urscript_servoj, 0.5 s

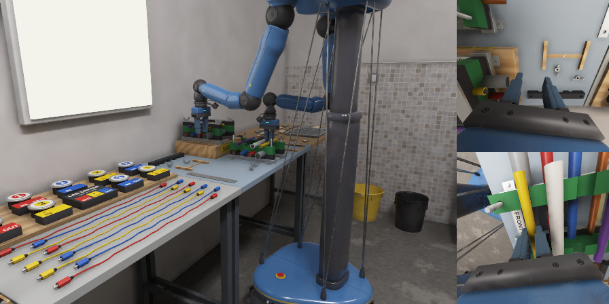R joints -42 -12 111 0 -98 122, 286 -29 92, 0 0 -100, 98 18 0, 15. L joints 0 17 89 0 -106 0, 539 219 161, 0 0 -100, 0 100 0, 42. Torso joints 805. Base. Camera -691 1404 456, 64 -73 -23, -75 -66 -1
servoj([-0.7368, -0.2167, 1.9305, -0.0023, -1.7128, 2.1294]) # right
rq_move(215) # right
servoj([0.0063, 0.3003, 1.5456, -0.0007, -1.8439, -0.0028]) # left
rq_move(141) # left
set_torso([0.805])
set_base([0.000, 0.000, 0.0000])

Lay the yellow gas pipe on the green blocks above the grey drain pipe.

servoj([-0.7366, -0.2159, 1.9165, -0.0022, -1.7005, 2.1291]) # right
rq_move(186) # right
set_base([0.000, 0.000, 0.0001])
